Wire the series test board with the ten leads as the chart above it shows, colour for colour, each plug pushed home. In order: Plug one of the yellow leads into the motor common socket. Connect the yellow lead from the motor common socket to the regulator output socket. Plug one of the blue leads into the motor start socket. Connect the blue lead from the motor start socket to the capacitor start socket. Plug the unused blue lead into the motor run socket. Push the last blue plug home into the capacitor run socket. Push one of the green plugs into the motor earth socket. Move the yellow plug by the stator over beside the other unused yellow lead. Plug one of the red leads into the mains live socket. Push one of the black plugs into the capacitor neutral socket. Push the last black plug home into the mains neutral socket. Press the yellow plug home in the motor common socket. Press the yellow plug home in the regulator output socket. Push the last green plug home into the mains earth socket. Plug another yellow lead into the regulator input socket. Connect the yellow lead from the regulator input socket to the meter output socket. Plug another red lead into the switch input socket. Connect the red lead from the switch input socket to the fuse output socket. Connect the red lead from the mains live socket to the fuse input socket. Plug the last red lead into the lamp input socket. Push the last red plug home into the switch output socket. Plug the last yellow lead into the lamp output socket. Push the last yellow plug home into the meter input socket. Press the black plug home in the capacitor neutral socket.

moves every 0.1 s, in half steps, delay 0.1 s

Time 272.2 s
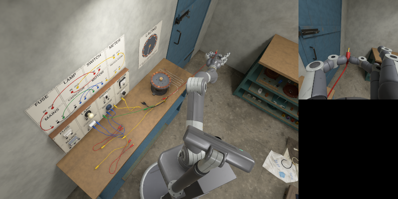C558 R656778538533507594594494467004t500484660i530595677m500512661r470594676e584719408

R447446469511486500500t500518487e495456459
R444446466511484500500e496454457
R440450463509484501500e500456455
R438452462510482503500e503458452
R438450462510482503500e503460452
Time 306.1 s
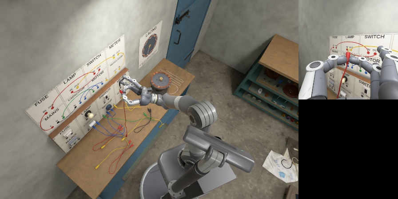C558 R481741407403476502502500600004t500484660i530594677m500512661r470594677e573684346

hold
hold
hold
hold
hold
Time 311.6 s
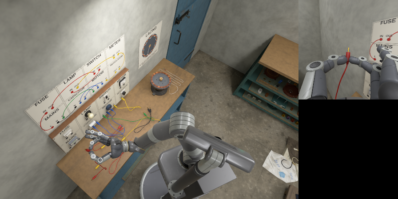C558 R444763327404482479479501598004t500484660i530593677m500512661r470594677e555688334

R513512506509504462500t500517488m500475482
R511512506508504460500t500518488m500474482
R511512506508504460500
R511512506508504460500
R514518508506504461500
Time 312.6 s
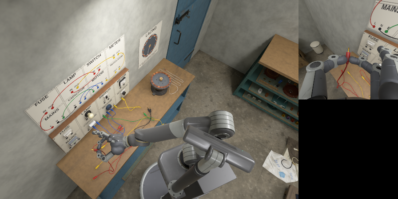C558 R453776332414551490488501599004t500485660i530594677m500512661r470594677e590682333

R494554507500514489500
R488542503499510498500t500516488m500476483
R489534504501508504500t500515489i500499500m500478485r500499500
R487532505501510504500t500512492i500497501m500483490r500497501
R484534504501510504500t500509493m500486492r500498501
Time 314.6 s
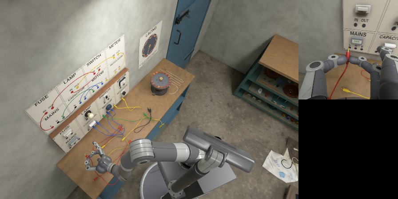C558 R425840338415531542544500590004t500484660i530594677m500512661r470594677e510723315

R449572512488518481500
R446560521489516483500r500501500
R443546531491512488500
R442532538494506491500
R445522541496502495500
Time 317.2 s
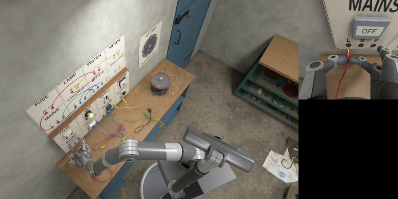C558 R394864354432550553562501579005t500484660i530594677m500512661r470593677e496748324

R491502506500502500500
R491500506
R491498506
R494498507
hold
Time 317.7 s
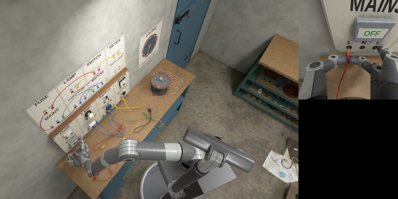C558 R391865355432550554563501578005t500484660i530594677m500512661r470593677e495750325

R498500501
R498500501
hold
hold
hold
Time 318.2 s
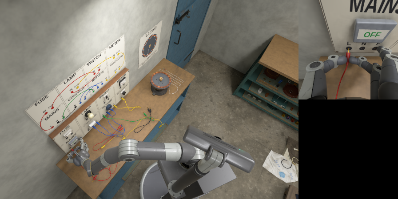C558 R390865356432550554563501578005t500484660i530594677m500512661r470593677e495750325

R502498499504500505500
R502496499507498506500
R502498499504498505500i500501500m500486492r500501500
R502498499503500503500
R502498499507500506500
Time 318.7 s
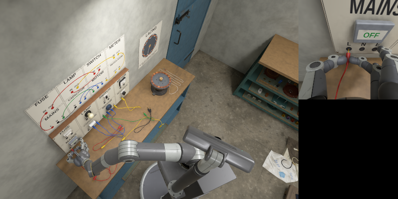C558 R391864356430546555562501578005t500484660i530594677m500512661r470594677e495751324

R502496499508498510500
R502498499506498509500
R501498502505500507500
R503496501510500513500
R504494499513498516500
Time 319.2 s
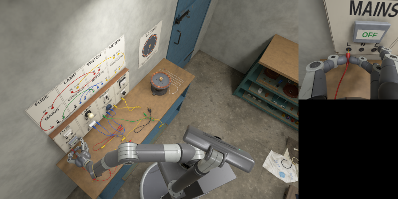C558 R391864356427539557562500579005t500484660i530595677m500512661r470594677e495754322

R502496499509498512500t500511493m500485491
R501496502505500507500t500509494m500486492
R501496502511500513500
R503494501517498521500
R501492502518496523500t500510494
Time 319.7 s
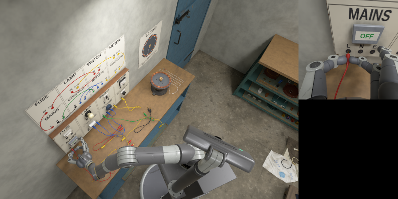C558 R391862356423524559561500579005t500484659i530595677m500512661r470594677e494760318

R501492502515496522500t500509494
R502494499510498513500t500510493m500484491
Rt500509494m500486492
Rt500510493m500484491
Rt500512492m500482489
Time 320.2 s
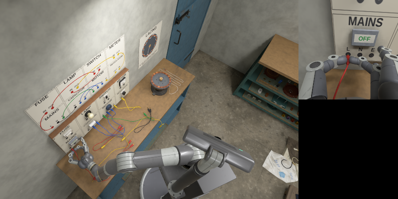C558 R392860356419507559559500581005t500485659i530595677m500512661r470594677e493768314

R499500503t500514491m500479487
R493498505499500496500t500513492i500499500m500481488
R488498509496500495500t500514491m500478486
R485498512496500495500t500516489m500476484
R482498514495500493500t500517488i500501499m500474482
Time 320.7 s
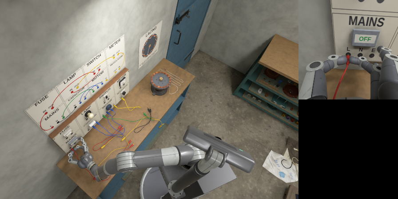C558 R391860356419509559559500581005t500485659i530594677m500512661r470594677e493767315

R482498514495500493500
R482498515496500495500t500517489
R484500513m500473482
Rm500481488
Rt500513493
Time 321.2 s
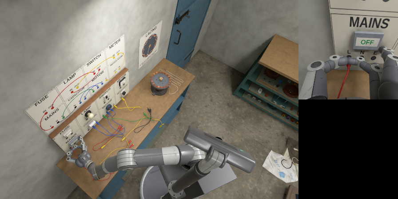C558 R388859358421514559560500580000t500489656i530598674m500506657r470594677e493765317

hold
hold
R498502505t500512493i500498502r500501499
R500500500t500506496i500507497m500490494r500511495
R500500500t500497500i500514493m500503500r500524486
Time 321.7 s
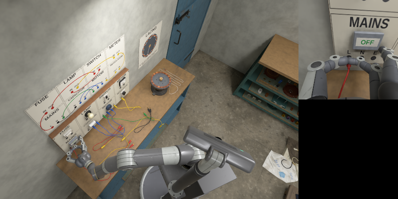C558 R388859358421514560560500580000t500489656i530598675m500506657r470595676e493764317

R501500502499496498500t500492502i500516491m500511503r500522486
R509504494i500516488r500519486
R519508488497498497500t500495501i500511491m500508502
R524510484i500505496
R523508489i500505496
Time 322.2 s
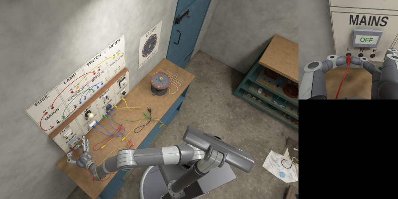C558 R391860356420517558559501581012t500482658i530616664m500516660r470624657e493762317

R515504494i500505496
R504500499i500505495
Ri500504496
Ri500504496
R501500502t500504500m500496500
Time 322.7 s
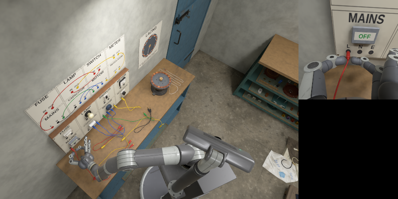C558 R393861355420517558559500581013t500481658i530620661m500517660r470625657e494762316

Rt500505500m500495500
Ri500504496
Rt500504500m500495500
Rt500503500m500495500
Rt500504500m500495500
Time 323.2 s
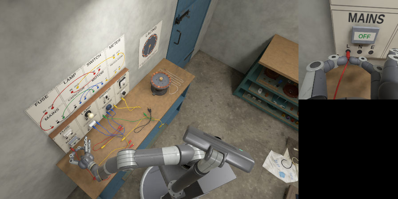C558 R393861355420517558559500581002t500486658i530620661m500511660r470625657e494762316

Rt500504500m500500501
Rt500502498i500504496m500495497r500499501
Rt500508495i500501499m500485491r500496503
R492500507t500513491i500498502m500476484r500493506
R485500512t500515489i500495504m500474482r500493506
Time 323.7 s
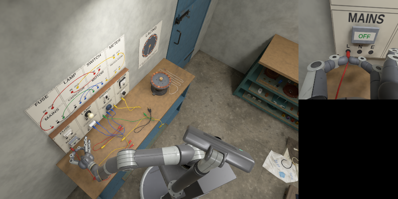C558 R393861355420517558559500581000t500488658i530618663m500511661r470622659e494762316

R479498517t500515490i500494505r500492506
R476498520i500494505r500492506
R476496522i500495504m500474483r500492506
Ri500496502r500492505
hold
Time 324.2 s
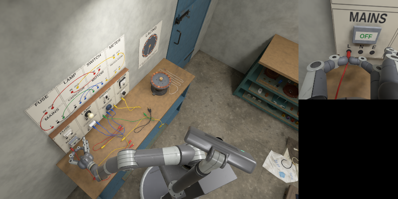C558 R392862355420518557558500581000t500488657i530610669m500511659r470611668e493762316

hold
R488498509t500513492m500476486r500502499e500504496
R497498499t500506496i500515490m500487493r500510494e502500488
R497500499t500497500i500520485m500501499r500515489
R498500501t500493501i500519485m500506501r500515488
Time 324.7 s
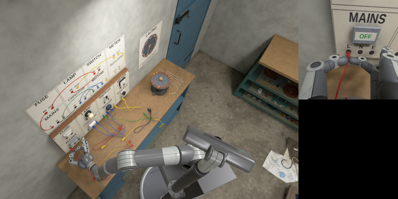C558 R393861355420517558559500581000t500487657i530609670m500511659r470612667e494762315

R500500500500500500500t500493501i500512491m500508501r500509493
R504498500r500505495
Rt500498500i500505496m500502500r500502498
Ri500503497r500503497
Rr500503497
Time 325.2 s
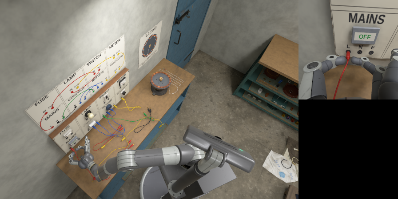C558 R393861355420517558559500581014t500481658i530623658m500518660r470621660e494762315

Rr500504496
R501500502t500504500m500496500r500503497
Rt500505500m500495500
R501500502m500495500
Rt500504500m500495500
Rt500503500m500495500
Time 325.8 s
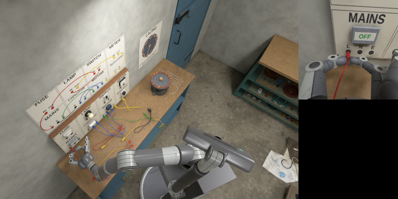C558 R393861355420517558559500581006t500484657i530624657m500513660r470621660e494762315

Rt500503500m500495500
Rt500504500m500501500
Rt500500499m500499499
R499500503t500505497i500497503m500489494r500501499
R494500507t500510493i500493506m500480488r500498502
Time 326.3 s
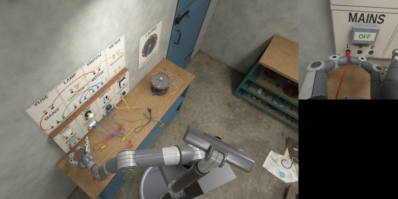C558 R393861355420517558559500581000t500488658i530624657m500511661r470621660e494762315

R487498511t500515491i500493506m500474483r500494504
R481498516i500492506r500493505
R477498518i500492506r500492506
R481498516i500492506r500492505
Ri500492505r500492505
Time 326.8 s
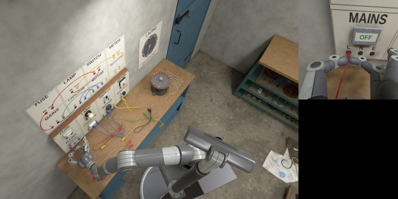C558 R392861356420517558559500581000t500487657i530615665m500511660r470613666e493763316

Ri500492505m500474483r500493504
Ri500492505r500492504
Ri500492505
Ri500493503r500494503
Rt500514491i500497502m500475484r500496502
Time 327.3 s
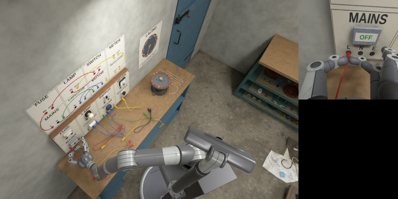C558 R392861356420518558559500581000t500487657i530602673m500511660r470600674e493762316

R486498514t500509494i500506497m500482489r500504498
R490498513t500499498i500516490m500497496r500516490
R495498509t500492500i500516489m500508500r500524485
R500500504t500491502i500519486m500510501r500519487
R506500498t500492502m500510503r500512491
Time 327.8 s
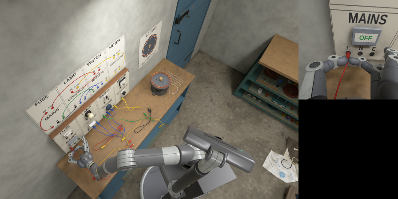C558 R391861357420517558559500581003t500485656i530612667m500511658r470612666e493762316

R509500490t500496501m500505501r500505495
R510498487m500501500
R513496489r500501499
R524488484r500503497
R537484475r500503497
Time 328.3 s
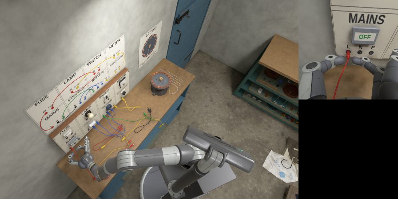C558 R393861355420517558559500581019t500478658i530624658m500520660r470621661e494761315

R552482469499504498500r500505496
R564480466499508498500
R575478466499512498500
R583478472500516496500r500503497
R583482487500518494500
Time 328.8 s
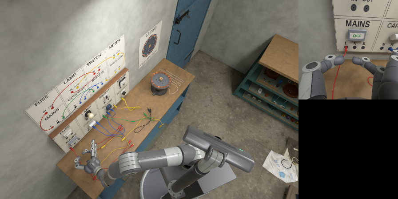C558 R409856346423519561562500578019t500478658i530624658m500520660r470624658e498750308

R583488508498520494500
R578496536498520494500
R573502555498520494500
R573502566498522494500
R574504568498522494500
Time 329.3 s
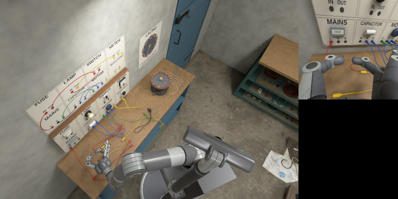C558 R431853351435525572574498567019t500478658i530624658m500520660r470622659e502741306

R574504568498522494500
R572504568495522493500
R572502568495522493500
R572502568496522495500
R573504566496520495500
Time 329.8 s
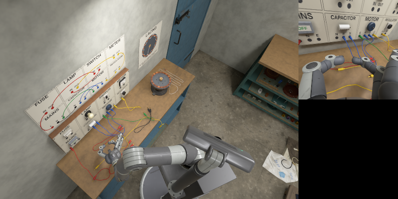C558 R452854370452531582586495551019t500478658i530624658m500520660r470622659e503736312

R571504567495520493500e501486540
R571504567495522493500
R572504568496522495500
R573502566496520495500
R572502564493520494500
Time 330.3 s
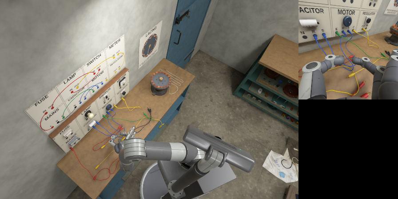C558 R472856389470536588594493534019t500478658i530624658m500520660r470622659e503733321

R572504568493522494500
R572504568494522496500e503492552
R571504567494520496500e507490555
R573502566494520496500e509490555
R573502566494522496500
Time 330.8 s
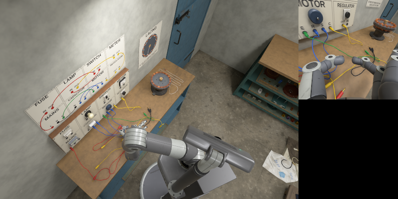C558 R493857408490542590598490516019t500478658i530624658m500520660r470622659e504730335

R571504567494522496500
R571504567492520497500
R571502567492520497500
R573502566493520498500
R571506567493520498500
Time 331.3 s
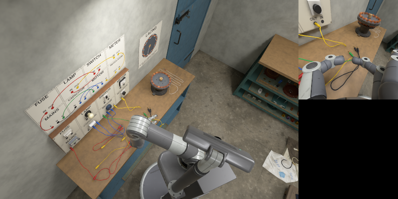C558 R513858427509547588599487497019t500478658i530624658m500520660r470622659e507728350

R560516560495518498500e515508561
R549530554495516498500e506524558
R534550543495512498500
R520566535497508499500
R513572527498506501500
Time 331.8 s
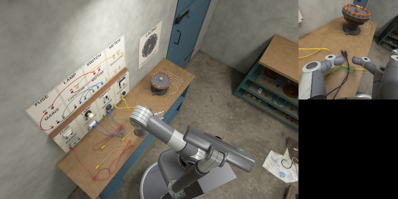C558 R528865443524552582597484482019t500478658i530624658m500520660r470622659e509733365

R509568522498504501500
R506550515498502501500
R503530507
R501514504
hold
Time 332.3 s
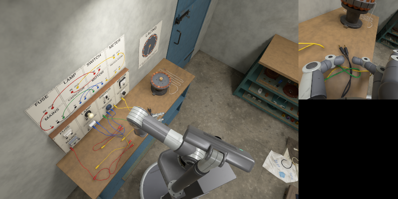C558 R531881449527552581596484478019t500478658i530624658m500520660r470622659e505748372

hold
hold
R497500510498496501500t500498500m500503500
R497502520494488500500
R497504536490480502500t500498500m500502500
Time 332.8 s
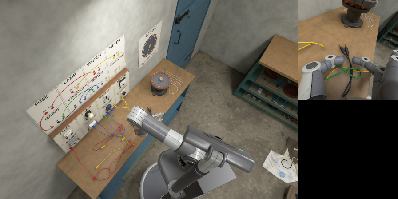C558 R530882450525553581597484480020t500477658i530624658m500520660r470622659e505749373

R496504545488474503500
R496504549488472503500
R495506547488472503500
R498510537491478504500
R499514524493484503500
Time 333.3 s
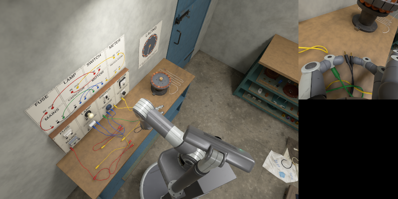C558 R528883461507561579599484504024t500476658i530624658m500522660r470622659e514745385

R499518513
R498518507
R499514503
R500508500
hold
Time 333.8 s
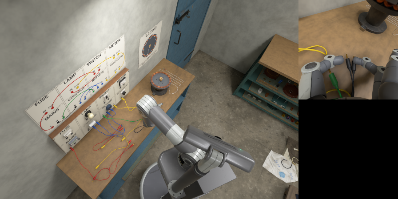C558 R528888465500564577598486511024t500476658i530624658m500522660r470622659e517747391

R499502498
hold
hold
hold
hold
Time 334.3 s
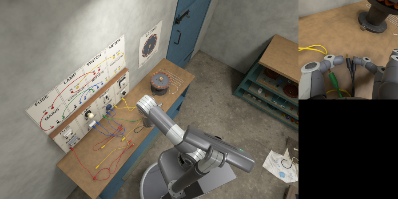C558 R528888465500564577598486511024t500476658i530624658m500523660r470622659e517748391

hold
Rm500500501
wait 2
R500500500
R499496498
R496496495
R493498492
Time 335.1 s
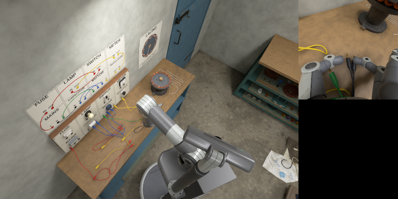C558 R528888464500564577598486511024t500475658i530624658m500523661r470622659e517747391

R493504494
R497508499m500499499
R500508500
R502508499
hold
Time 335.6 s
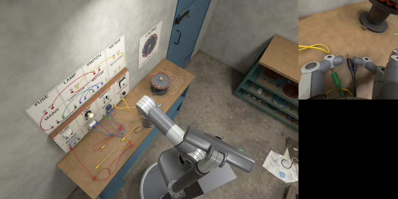C558 R527888464500563577598485512024t500475658i530624658m500522659r470622659e516748390

Rm500501501
hold
Rm500501502
Rt500499500m500502502
Rt500490500m500512502
R506508498t500489501m500515502
R507508497m500515502
R507506497t500496500m500510501
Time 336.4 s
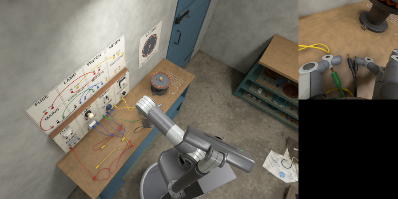C558 R527888464501564577598485512039t500469658i530624658m500531660r470622659e516748390

R509504496t500497501m500502500
R511504496t500497501m500496499
R512506497t500498500
R514506497m500496500
R517508495m500498500
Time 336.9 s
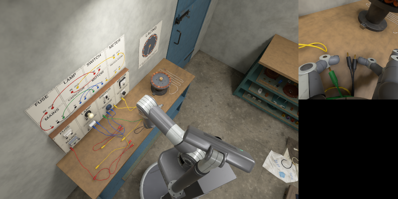C558 R529889463500563577598487511049t500464658i530624658m500535660r470622659e517748391

R517508495t500501500
Rr500502498
hold
Rt500502501r500503497
hold
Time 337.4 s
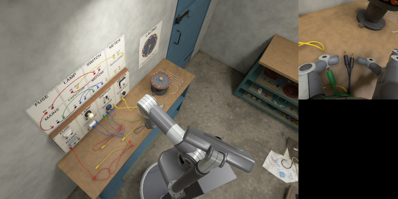C558 R531889463500564577598487511047t500463657i530624658m500534660r470622659e518748392

hold
R508498499499496498500t500505501m500495500
R506490500499492498500t500511501m500488500
R498484505t500510500m500488500r500503497
R492482507t500502499m500498499
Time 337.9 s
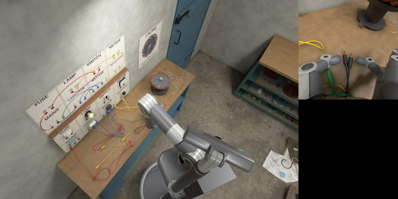C558 R531888462498564577598487514038t500468658i530624658m500529660r470622660e520747393

R486488508t500506497i500498502m500492495r500500499
R488494507t500502500i500501499m500496500r500503497
R493498505i500501499
Rt500503501
Rt500501499m500498499
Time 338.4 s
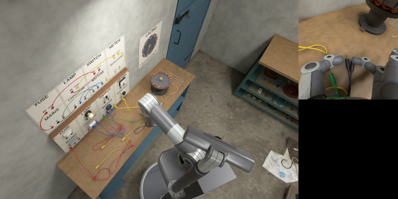C558 R529885464497564577598486515022t500475658i530623658m500519660r470620661e520745392

Rt500507496i500499501m500489494r500502499
R503506501t500503500i500502498m500501500r500504496
R503512501t500503499i500500499m500497499r500503497
R500514500t500500502i500502498m500506503r500503497
R500510500i500504496
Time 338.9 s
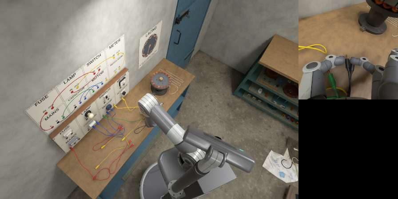C558 R529886464497564577598486515013t500479657i530622659m500516658r470623658e519746393

R500508500i500505496
R500508500i500505496
Ri500503497m500501501
hold
Rm500501502
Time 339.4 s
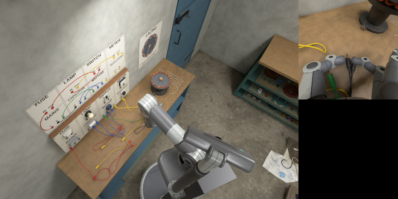C558 R529888464497564577598486515017t500479658i530624658m500519659r470624657e519748393

Ri500503497
Rt500505500i500502498m500498502
Rm500497502
Rt500505500m500496501
Rt500504500i500503497m500496501
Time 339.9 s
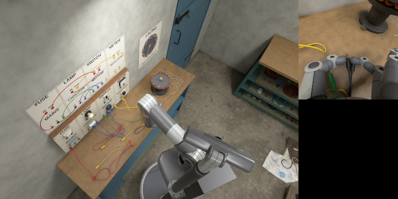C558 R529888464498564577598486515010t500483658i530621660m500516659r470624657e519747393

Rt500504500m500496501
R501506497500500500500m500496501
Rt500502498m500497499
Rt500507494i500501499m500488493r500495504
Rt500513490i500497503m500480487r500493506
